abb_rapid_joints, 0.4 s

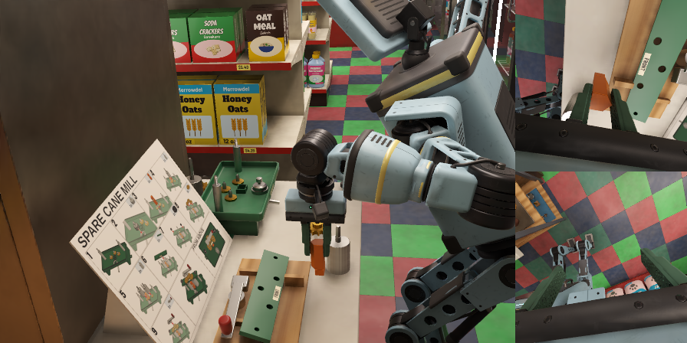R joints 42 130 26 121 -35 97 -140, 293 -318 299, 0 0 -100, 0 -100 0, 110. L joints 109 127 -66 127 -76 98 -76, 200 556 105, 0 1 -100, 98 22 0, 26. Torso joints 367. Base. Camera -130 1450 741, 40 -80 -44, -91 -42 -7
T_ROB_R: MoveAbsJ [42.2,130.3,26.2,120.6,-35.4,97.3,-140.2], vmax, fine, tool0;
T_ROB_R: g_MoveTo 110.0;
T_ROB_L: MoveAbsJ [109.1,127.4,-66.5,126.5,-76.3,98.2,-76.1], vmax, fine, tool0;
T_ROB_L: g_MoveTo 26.0;
Set_torso [367.0];
Set_base [0.0,0.0,0.0];

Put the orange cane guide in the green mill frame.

T_ROB_R: MoveAbsJ [42.3,130.3,26.3,120.5,-35.4,97.4,-140.3], vmax, fine, tool0;
T_ROB_L: MoveAbsJ [105.7,113.3,-56.9,133.4,-72.0,100.5,-53.7], vmax, fine, tool0;
T_ROB_L: g_MoveTo 0.3;
Set_base [-0.1,0.1,0.0];
